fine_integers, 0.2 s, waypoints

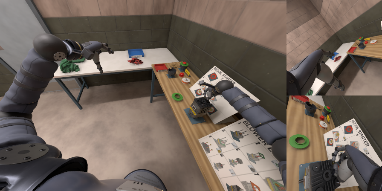R 708 -292 1032, 0 0 -100, 97 -24 0, 0, tips 11 36 107, 25 54 108, 6 45 69, -10 42 61, -22 41 56. L 518 330 1326, 47 -4 -88, -88 8 -47, 96, tips 15 13 123, 24 -106 124, 6 -106 126, -10 -40 66, -22 -39 60. Base. Camera 127 22 1556, 66 19 -72, 27 -96 0
70823,-29190,103177,24732,19339,-44,0,1076,3632,10703,2476,5355,10802,642,4485,6920,-999,4243,6122,-2215,4060,5568,51789,32976,132561,-18700,20443,-5112,9600,1477,1272,12282,2388,-10603,12418,645,-10594,12568,-977,-4018,6600,-2161,-3900,5952,0,0,0

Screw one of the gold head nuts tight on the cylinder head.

70838,-29184,103061,24738,19339,-58,0,1676,4132,10403,2206,4866,10510,642,4483,6839,-1001,4237,6041,-2197,4062,5579,51808,32970,132547,-18702,20444,-5109,9600,1480,1279,12309,2383,-10629,12418,637,-10567,12555,-981,-4030,6544,-2061,-3913,5911,-1,0,0
